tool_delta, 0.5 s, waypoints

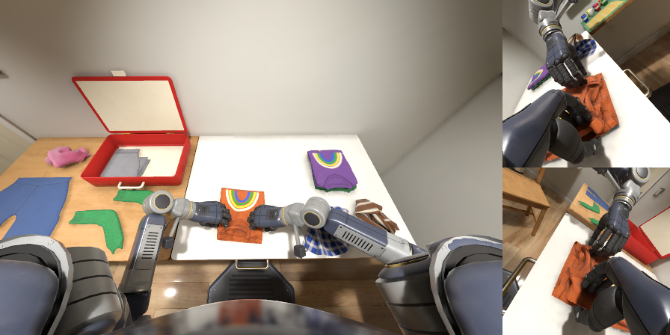R 35 638 179, -14 99 2, -97 -14 17, 32, tips 15 24 124, 21 70 125, 4 70 125, -12 71 121, -28 73 110. L -123 638 192, 14 99 1, -99 14 -9, 32, tips 15 -23 124, 21 -71 125, 4 -70 125, -12 -72 122, -27 -73 109. Base. Head 0 54. Camera 1429, 0 81 58, 100 0 0

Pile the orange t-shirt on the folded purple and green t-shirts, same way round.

R500498512500500500501t500499500i500499500m500500500r500501500l500500500 L500502512500500500500t500500500i500500500m500500500r500500500l500500500 B499500500 E501500
